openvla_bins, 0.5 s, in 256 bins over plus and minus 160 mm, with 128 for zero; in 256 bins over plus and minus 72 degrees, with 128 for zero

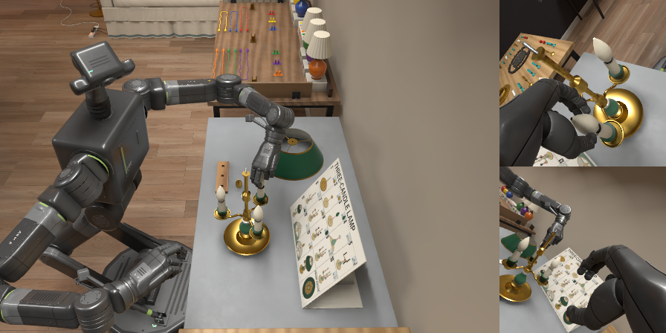R -191 244 992, 43 22 87, 51 -86 -3, 49, tips 15 15 124, 24 79 125, 6 78 125, -10 40 66, -22 39 60. L 37 42 1350, 0 73 69, 46 -61 64, 28, tips 15 -24 124, 23 -67 125, 7 -67 125, -10 -43 56, -22 -41 51. Base. Camera 1197, 0 -73 -69

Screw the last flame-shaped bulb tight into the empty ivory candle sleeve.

128 127 128 128 128 128 130 128 128 128 128 128 128 128 128 128 128 128 128 128 128 128 127 127 128 128 66 68 85 128 128 127 128 127 128 128 125 128 128 129 129 128 128 129 128 128 128
